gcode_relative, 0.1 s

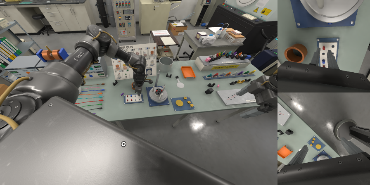R 480 -311 1181, 0 0 -100, -100 0 0, 110. L 511 206 912, 0 0 -100, -96 -27 0, 24. Base. Camera 115 29 1548, 51 23 -82, 41 -91 0

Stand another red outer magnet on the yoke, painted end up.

T2 G91 G1 X0.3 Y-0.3 Z-6.3
